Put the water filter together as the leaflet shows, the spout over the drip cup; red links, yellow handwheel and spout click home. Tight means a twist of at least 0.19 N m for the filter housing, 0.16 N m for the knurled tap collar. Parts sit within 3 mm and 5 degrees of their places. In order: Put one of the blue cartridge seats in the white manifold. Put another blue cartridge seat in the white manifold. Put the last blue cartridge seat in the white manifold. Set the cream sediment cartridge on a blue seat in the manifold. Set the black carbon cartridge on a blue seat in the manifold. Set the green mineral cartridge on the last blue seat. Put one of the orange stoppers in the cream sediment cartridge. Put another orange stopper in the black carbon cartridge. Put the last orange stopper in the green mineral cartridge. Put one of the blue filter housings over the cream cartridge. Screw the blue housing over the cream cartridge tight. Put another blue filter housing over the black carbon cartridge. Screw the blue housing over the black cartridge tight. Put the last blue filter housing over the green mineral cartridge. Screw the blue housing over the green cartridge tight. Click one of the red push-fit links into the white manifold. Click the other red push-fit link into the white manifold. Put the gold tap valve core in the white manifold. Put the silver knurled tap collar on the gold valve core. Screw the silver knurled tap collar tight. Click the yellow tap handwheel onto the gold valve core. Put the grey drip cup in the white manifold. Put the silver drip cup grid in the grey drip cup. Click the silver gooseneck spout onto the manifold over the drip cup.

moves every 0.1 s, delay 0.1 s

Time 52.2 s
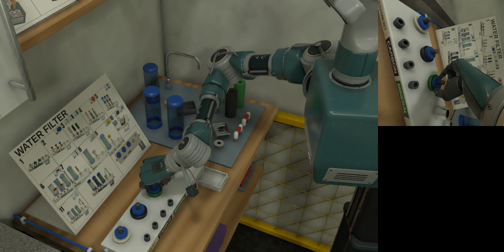C540 R469726454488591539402496480018t514523624i515567625m506544565r490543557l479541552e526660516

R501500499500501500500t500502500i500498500r500501500
R501500499500502500500t501499500i500501500m500499500
R501500499500503500500t501498500i500501500
R500498499500503500500t501498500i500502500
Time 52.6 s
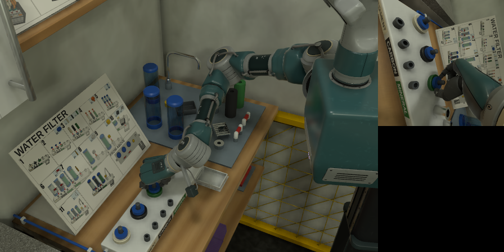C540 R469726454489591539402496482019t513522624i515568625m506544564r490543558l479541552e526661516

R500490499t500497500i500502500e497493501
R501482499t500495500i500507500m500500502r500499501l500500501
R501477499t501495500i500508500m500500506r500500503l500500503
R501477499t501497500m500500506r500498506l500499503
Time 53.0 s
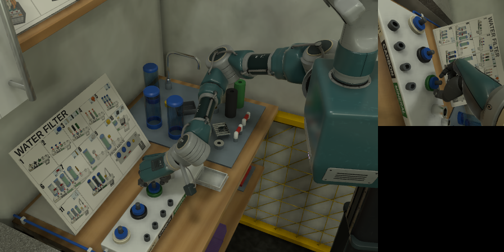C540 R469721454490591539401496484026t514518624i515573626m506544565r490542558l478541553e525658516

R501482499m500500506l500500503
R501489499m500500504r500500502l501498503
R501495499m500500503r500500502l501498503
Rm500500502r500500502l500499503
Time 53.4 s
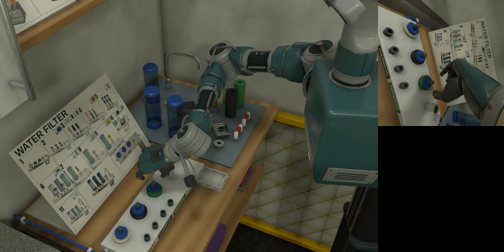C540 R469715454490591539401496484030t515516624i515577626m506544573r490541563l479540557e525656517

R500499499l500500502
Rr500499501
hold
hold
